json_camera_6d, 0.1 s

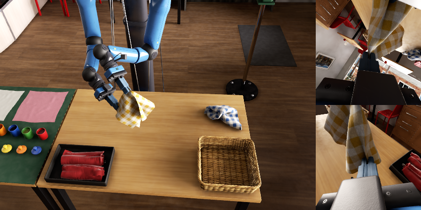R -206 6 1379, 66 73 -18, -60 36 -72, 3. L -145 -69 1292, 56 83 -6, 52 -29 80, 4. Base. Camera 1156, -3 -70 -72
{"right": {"position": [-0.206, 0.006, 1.379], "rotation": [0.459, -0.578, -0.675, -0.597, 0.362, -0.716], "gripper": 0.003}, "left": {"position": [-0.145, -0.069, 1.292], "rotation": [-0.640, 0.482, 0.598, 0.525, -0.294, 0.799], "gripper": 0.004}, "base": [0.000, 0.000, 0.000]}

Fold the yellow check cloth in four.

{"right": {"position": [-0.212, -0.002, 1.377], "rotation": [0.536, -0.519, -0.666, -0.584, 0.341, -0.736], "gripper": 0.002}, "left": {"position": [-0.147, -0.066, 1.295], "rotation": [-0.686, 0.424, 0.590, 0.519, -0.282, 0.807], "gripper": 0.002}, "base": [0.000, 0.000, 0.000]}
